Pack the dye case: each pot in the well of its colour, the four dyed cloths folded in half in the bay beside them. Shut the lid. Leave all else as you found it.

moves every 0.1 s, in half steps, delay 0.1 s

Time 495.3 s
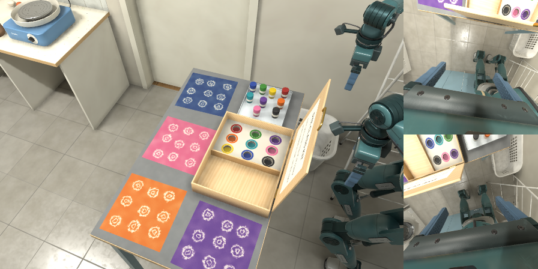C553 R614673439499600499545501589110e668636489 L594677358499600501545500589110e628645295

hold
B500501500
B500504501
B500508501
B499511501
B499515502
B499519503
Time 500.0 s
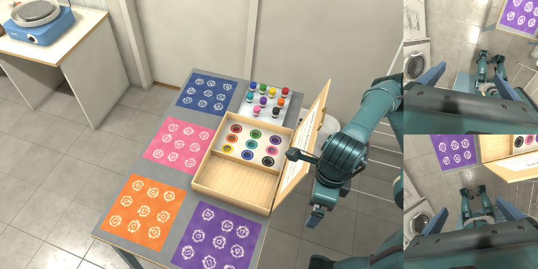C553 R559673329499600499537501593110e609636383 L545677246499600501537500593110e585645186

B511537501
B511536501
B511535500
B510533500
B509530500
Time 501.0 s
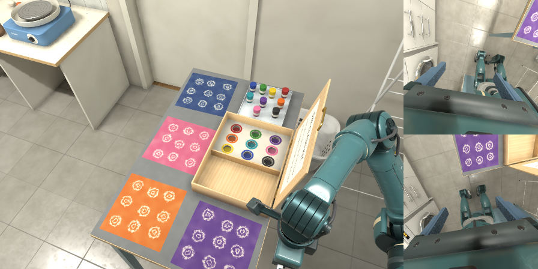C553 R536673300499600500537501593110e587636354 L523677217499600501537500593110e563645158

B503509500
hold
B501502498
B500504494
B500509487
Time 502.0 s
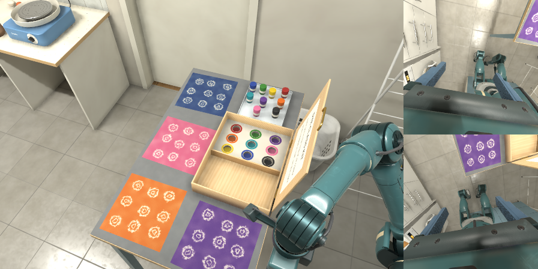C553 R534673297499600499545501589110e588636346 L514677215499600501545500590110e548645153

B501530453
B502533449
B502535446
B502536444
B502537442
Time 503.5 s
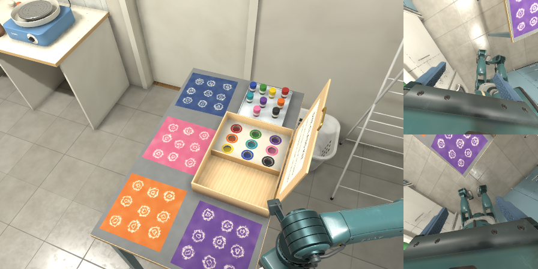C553 R535673292499600500588501548110e608636303 L472677237500600501588500548110e465645166

B501520469
B500516475
B500512481
B500507488
B500503494
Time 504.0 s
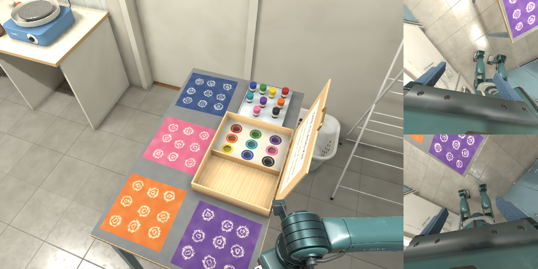C553 R534673292499600500592501538110e608636294 L466677243500600501592500539110e451645174

hold
hold
hold
hold
B500501499
B500503496
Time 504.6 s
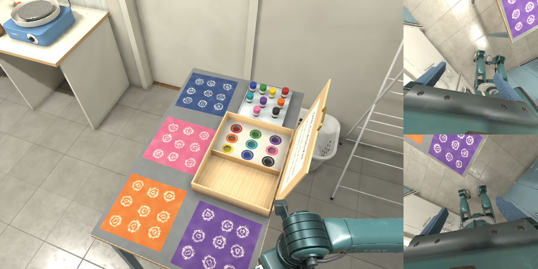C553 R535673292499600500593501537110e608636293 L466677244500600501593500538110e450645175

B500507490
B500511484
B501516478
B501520472
B501523467
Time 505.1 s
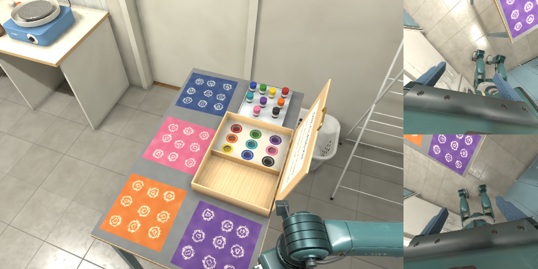C553 R535673291499600500594501533110e608636289 L463677247500600501594500533110e444645178

B501526462
B501529458
B501532455
B502534452
B502535449
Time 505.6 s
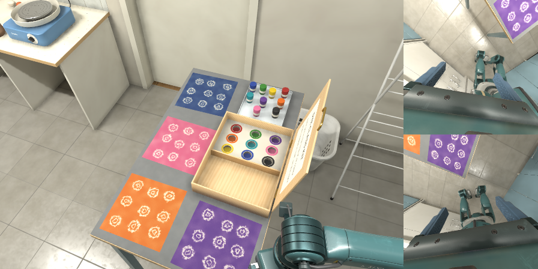C553 R533673290499600500598501519110e605636277 L456677257500600501598500519110e427645191

B502537446
B502538446
B502539445
B503538445
B503537446
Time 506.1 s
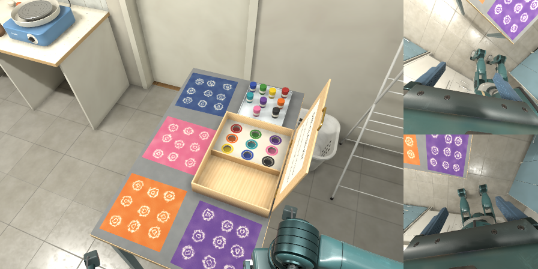C553 R530673289499600501600501499110e599636262 L448677271500600501600500499110e407645213

B502537447
B501535450
B502533453
B502530457
B501527461
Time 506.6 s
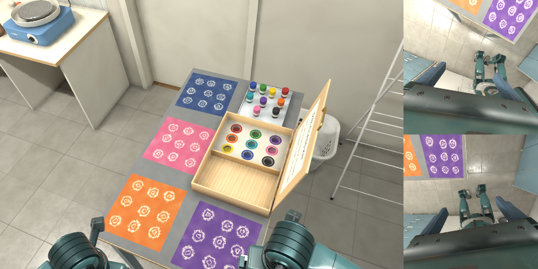C553 R528673288499600501598501480110e590636249 L444677287500600501598500480110e392645238

B501525464
B501522469
B500518475
B500513480
B500509486
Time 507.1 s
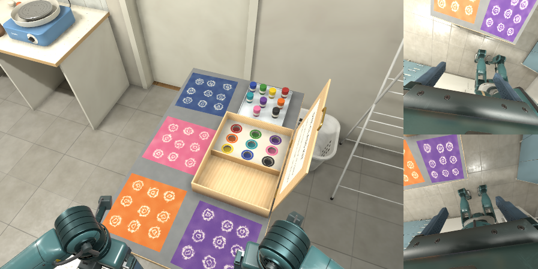C553 R526673288499600501595501467110e582636241 L442677298501600501595500467110e385645256

B500505492
hold
B500502500
B500504501
B500507500
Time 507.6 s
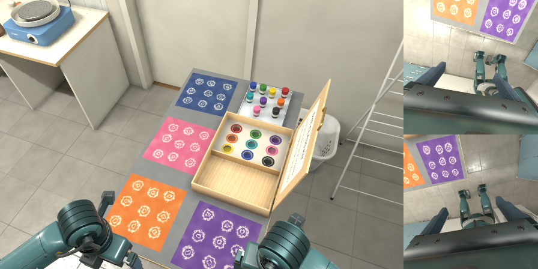C553 R526673288499600501594501465110e581636239 L443677300501600501594500465110e384645260

B500509500
B500511499
B500513499
B500516500
B501518500
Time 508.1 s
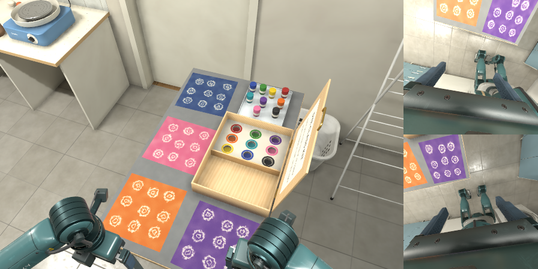C553 R521673290499600501594501465110e576636241 L438677302501600501594500465110e379645261

B501520500
B500522499
B500524499
B500526500
B500528500
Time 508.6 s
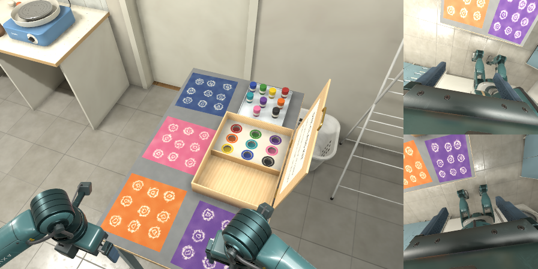C553 R511673294499600501593501464110e566636245 L428677306501600501594500465110e369645266

B500529499
B500530499
B500532500
B500534500
B501535499
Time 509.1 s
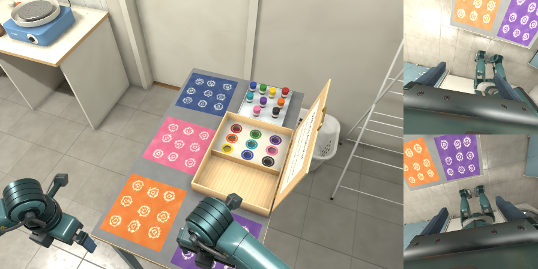C553 R496673300499600501593501464110e551636251 L413677312501600501593500464110e354645272

B501536499
B500537499
B500537499
B500539499
B500539500
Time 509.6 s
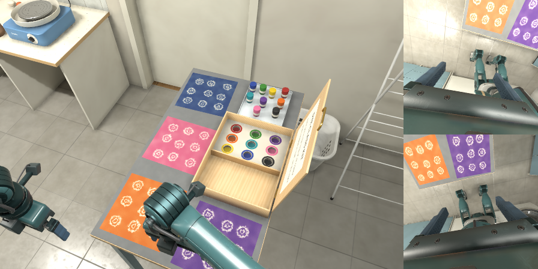C553 R477673307499600501593501464110e532636258 L394677319501600501593500464110e336645279

B500540500
B501540499
B501540499
B500540499
B500541499
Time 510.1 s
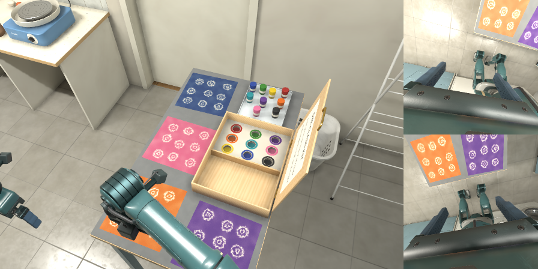C553 R458673315499600501593501464110e512636265 L375677328501600501593500464110e316645287

B500541499
B500540500
B500539500
B501538499
B501538499
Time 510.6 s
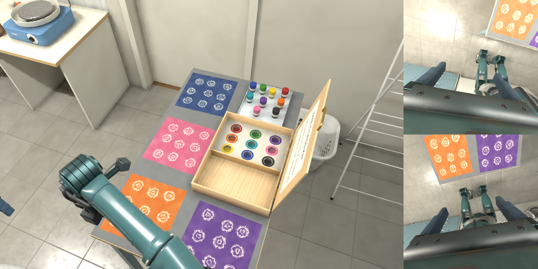C553 R437673322499600501593501464110e492636273 L354677335501600501593500464110e295645295

B500537499
B500536499
B500535499
B500534500
B500533500
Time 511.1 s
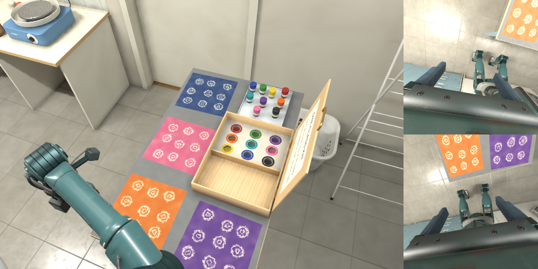C553 R419673330499600501593501463110e473636280 L336677343501600501593500463110e277645303

B500531499
B500529499
B501527500
B501526500
B500524499
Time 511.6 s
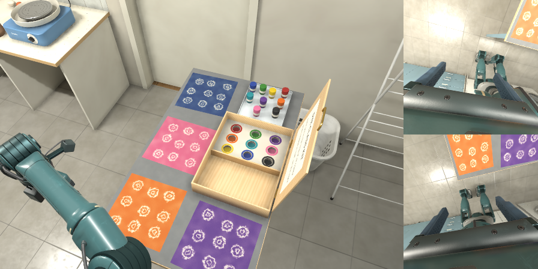C553 R404673336499600501593501463110e458636286 L321677349501600501593500463110e261645310

B500522499
B500520500
B500518500
B500516500
B500514500
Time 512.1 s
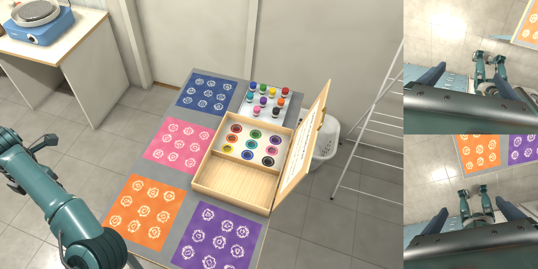C553 R393673340499600501593501463110e447636290 L310677354501600501593500463110e251645314

B500512500
B500509499
B500507499
B500504500
B500502500
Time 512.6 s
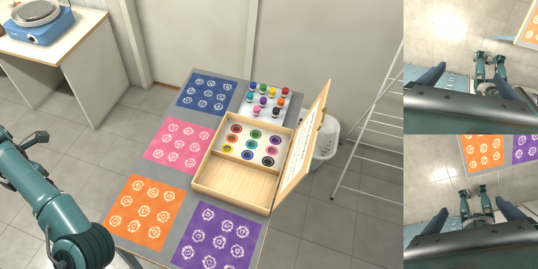C553 R388673342499600501593501463110e442636292 L305677356501600501593500463110e245645317

B500501499
B500503496
B500505492
B500508487
B500511483
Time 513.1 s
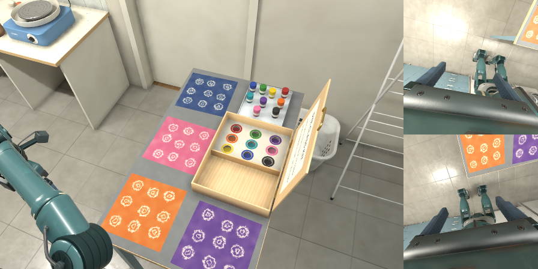C553 R387673342499600501592501462110e441636292 L304677357501600501592500462110e245645318

B501513480
B501515476
B500517472
B500520468
B501522465
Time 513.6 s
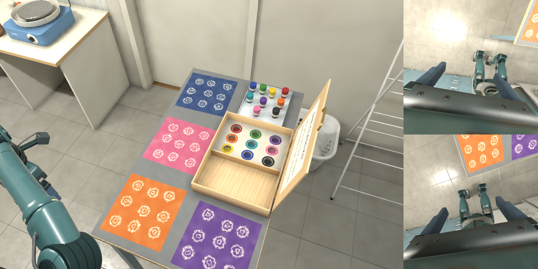C553 R387673342499600501589501454110e436636287 L306677364501600501589500454110e243645330

B501524462
B501526458
B501528455
B502530453
B502531450
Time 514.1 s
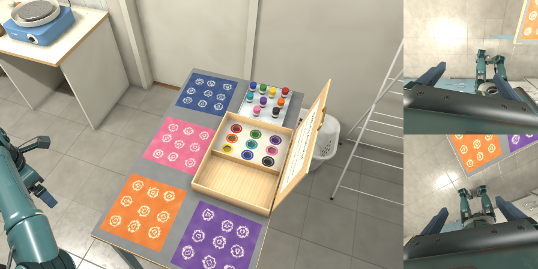C553 R386673341500600501581501442110e427636280 L309677375501600501581500442110e242645351

B502532448
B502534444
B502536443
B502536442
B502538439
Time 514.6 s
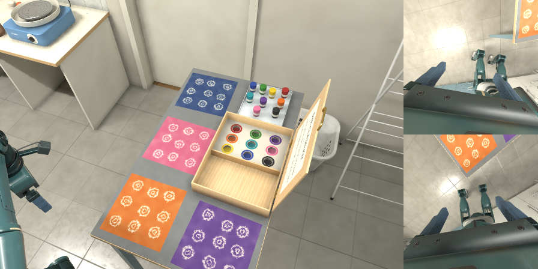C553 R385673341500600501568501426110e413636273 L316677389501600501568500427110e246645379

B502538439
B502539437
B503540436
B503540435
B503540435
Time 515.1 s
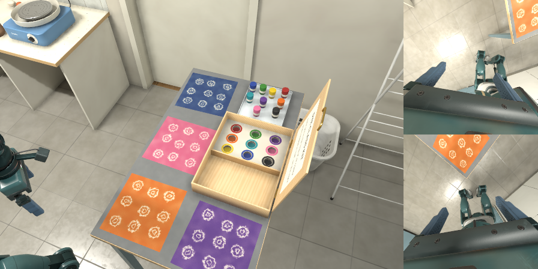C553 R384673341500600501549501413110e395636268 L328677403501600500549500413110e257645410

B502540435
B502540436
B502540436
B503539437
B503539437
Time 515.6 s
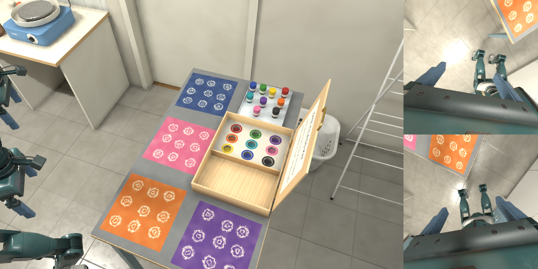C553 R383673341500600501526501403110e375636267 L344677415501600500526500404110e276645439

B502538438
B502538439
B502536442
B502535443
B502533446
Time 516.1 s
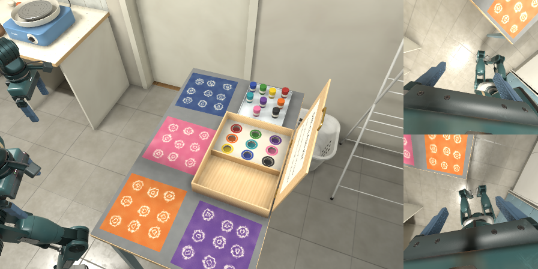C553 R381673341501600501503501400110e357636271 L361677422501600500503500400110e301645461

B502533448
B501532450
B501529453
B501527457
B501525459
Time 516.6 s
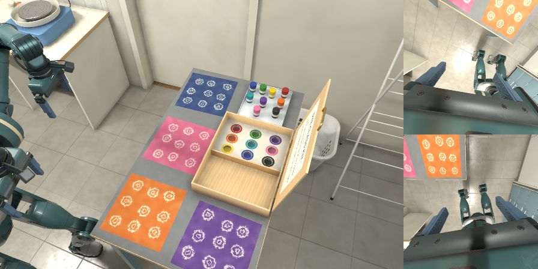C553 R381673342501600501484501401110e343636278 L376677425501600500484500401110e325645475

B501523462
B501521466
B501520469
B500517472
B500515476
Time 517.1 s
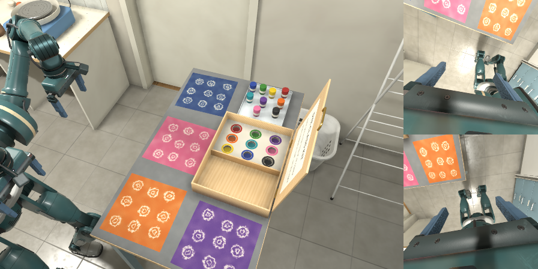C553 R380673342501600501470501405110e335636284 L387677425501600500470500404110e343645481

B500512481
B500510485
B500507488
B500505492
hold
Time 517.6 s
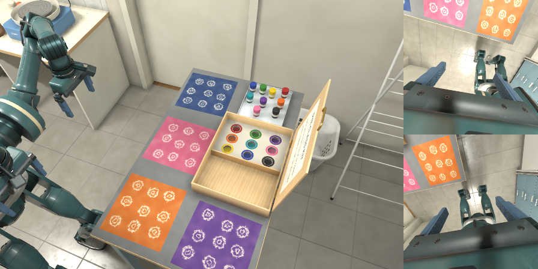C553 R380673342501600501464501407110e330636287 L393677425501600499464500407110e353645484

B500501499
B501503500
B501506500
B501509500
B501512500
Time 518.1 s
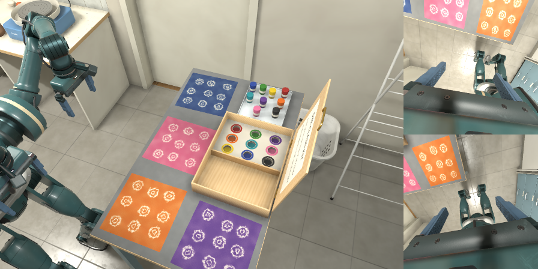C553 R380673343501600501463501407110e330636289 L394677426501600499463500407110e354645485

B502515500
B502518500
B502520500
B502522500
B502524500
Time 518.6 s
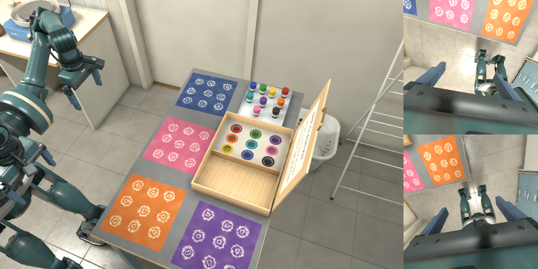C553 R384673351501600501463501407110e334636296 L398677433501600499463500407110e358645493

B503526500
B503528500
B503531500
B503533500
B504534501
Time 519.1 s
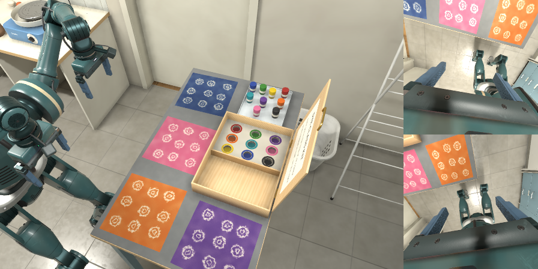C553 R391673364501600501463501407110e341636309 L404677446501600499463500407110e365645506

B504535501
B504536500
B504538500
B504539500
B504539500
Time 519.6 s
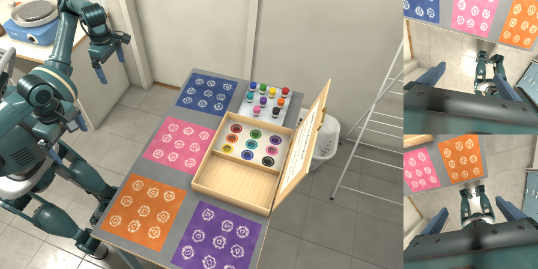C553 R400673381501600501463501407110e350636327 L413677464501600499463500407110e374645523

B504540500
B504540500
B504540500
B504540501
B504539501
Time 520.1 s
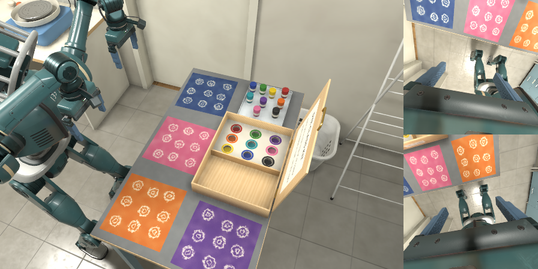C553 R410673400501600501463501407110e360636346 L423677483501600499463500407110e384645543

B504538500
B504538500
B504537500
B504536500
B504534500
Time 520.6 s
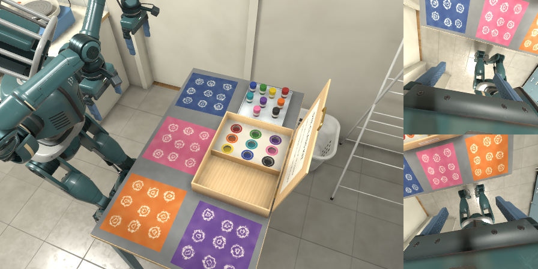C553 R420673419501600500463501407110e370636365 L433677502501600499463500407110e393645561

B504532500
B503530500
B503529500
B503527501
B503525501
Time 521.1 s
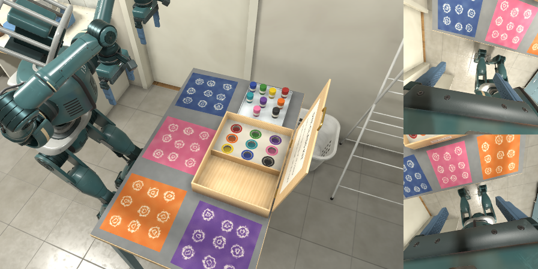C553 R428673435501600501463501407110e378636380 L441677518501600499463500407110e401645577

B502522500
B502519500
B502517500
B501515500
B501512500
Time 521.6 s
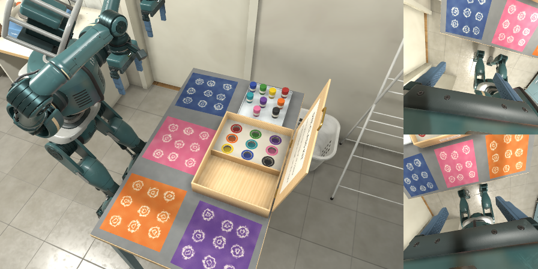C553 R433673445501600501464501407110e384636391 L446677528501600499464500407110e406645587

B501508500
B501506500
hold
hold
hold
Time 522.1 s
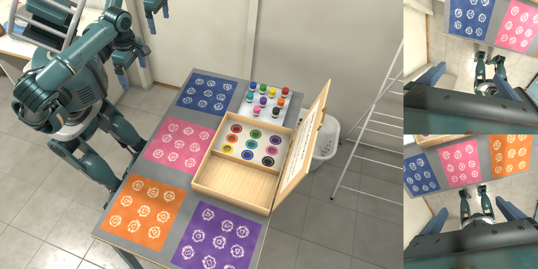C553 R435673449501600500463501407110e386636395 L448677532501600499464500407110e408645591

hold
hold
hold
B504500500
B514500499
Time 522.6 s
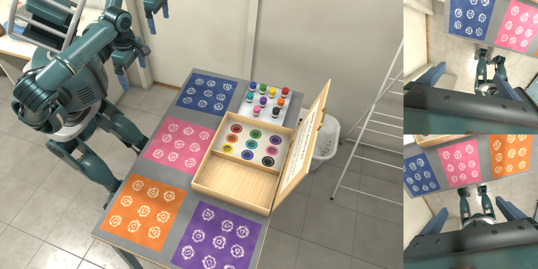C553 R435673449501600501464501407110e386636394 L448677532501600499464500407110e408645591

B528499498
B542499497
B553499496
B559499496
B559499496
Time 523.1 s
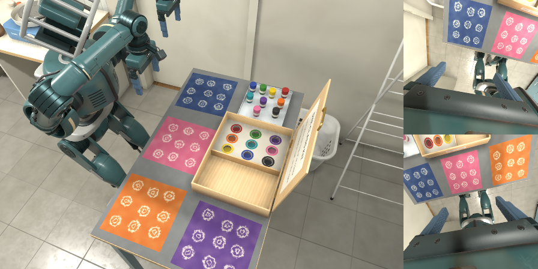C553 R450673442501600500463501407110e400636388 L464677525501600499463500407110e425645584

B555499496
B547499496
B536499498
B522499499
hold
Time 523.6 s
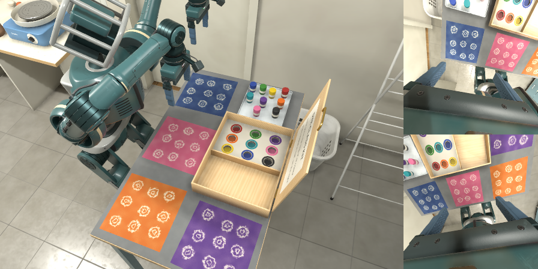C553 R476673430501600501461501408110e425636376 L491677512501600499462500408110e452645572

hold
hold
hold
hold
hold
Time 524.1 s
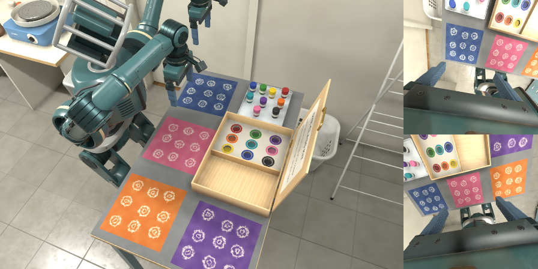C553 R477673429501600501461501408110e426636376 L492677512501600499462500408110e453645572

hold
hold
L502500501
L505502506498498499500
L509504511496494499500
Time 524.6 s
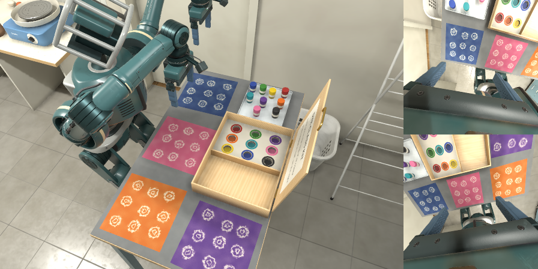C553 R477673429501600501461501408110e426636376 L492677512501600499462500408110e453645572

L514506515494492498500e492512512
L519506519490490497500e489514515
L522508524489488496500e490520520
L525512529488486498500e491526522
L528518530488484498500e492532525
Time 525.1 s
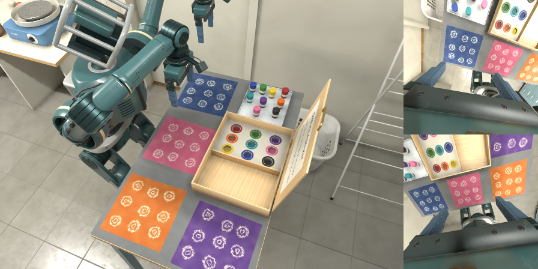C553 R477673429501600501461501408110e426636376 L496679516503600492469494405110e451649576

L532522531486482498500e494536527
L534526533484482497500e494542527
L536532534484482497500e496548528
L538538533484484499500e498550527
L541544530484484499500e501552523
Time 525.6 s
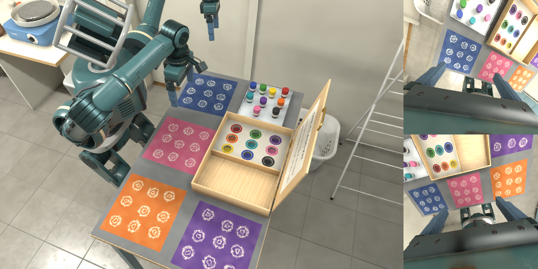C553 R477673429501600501461501408110e426636376 L505685525507597479484480403110e450660583

L542550526484484499500e506558521
L543556517483486501500e514560517
L543562509485490502500e517558514
L542566498487492502500e525560508
L543568488487492502500e529558503
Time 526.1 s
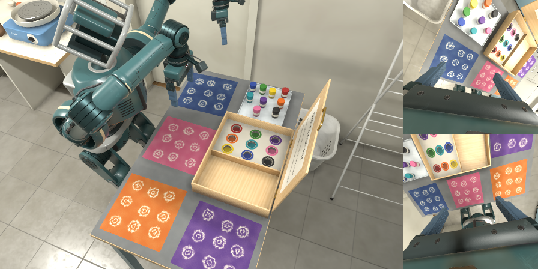C553 R477673429501600501461501408110e426636376 L516699530510593464496464407110e452675588

L544570478489496501500e534558498
L541570469493498502500e542554492
L538568459496502501500e546544487
L536566451496504499500
L537564442499506497500e549536476
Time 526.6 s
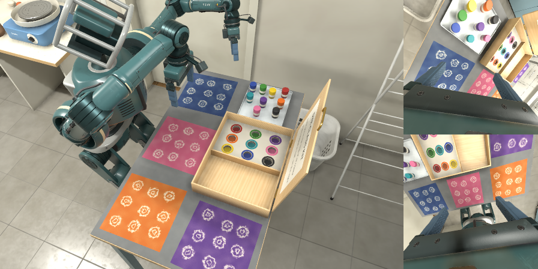C553 R477673429501600501461501408110e426636376 L528718523509589456499456410110e462690587

Re501496498 L534558439503508497500e551526472
Re501502498 L528552437506510495500e551514470
L528544436507512492500e552508468
L526544437509512490500e551504464
L524538443512512489500e547496464
